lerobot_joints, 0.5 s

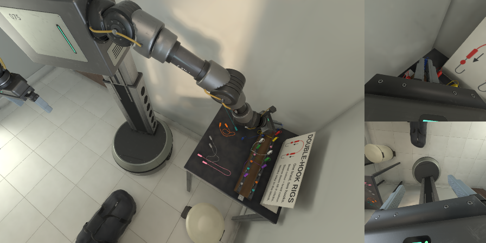R joints 114 4 -92 136 -72 17 -135, 313 -51 1188, 0 0 -100, 0 -100 0, 110. L joints 13 67 -119 48 -22 -36 39, -27 918 853, -26 86 -44, 96 29 0, 7. Torso joints 890. Base. Camera 524 557 1689, -47 -15 -87, -25 97 -3
{"right_j1.pos": 114.4, "right_j2.pos": 4.0, "right_j3.pos": -91.7, "right_j4.pos": 136.2, "right_j5.pos": -72.0, "right_j6.pos": 16.6, "right_j7.pos": -135.4, "right_grip.pos": 100, "left_j1.pos": 13.2, "left_j2.pos": 67.3, "left_j3.pos": -118.8, "left_j4.pos": 48.4, "left_j5.pos": -22.2, "left_j6.pos": -35.6, "left_j7.pos": 38.9, "left_grip.pos": 7, "t1.pos": 889.7, "forward.pos": 0.0, "left.pos": 0.0, "turn_left.pos": 0.0}

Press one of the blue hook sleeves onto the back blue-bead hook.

{"right_j1.pos": 114.5, "right_j2.pos": 3.9, "right_j3.pos": -91.7, "right_j4.pos": 136.0, "right_j5.pos": -72.0, "right_j6.pos": 16.8, "right_j7.pos": -135.5, "right_grip.pos": 100, "left_j1.pos": 14.0, "left_j2.pos": 68.6, "left_j3.pos": -119.0, "left_j4.pos": 50.7, "left_j5.pos": -21.2, "left_j6.pos": -35.7, "left_j7.pos": 38.1, "left_grip.pos": 4, "t1.pos": 888.9, "forward.pos": 0.0, "left.pos": 0.0, "turn_left.pos": 0.0}
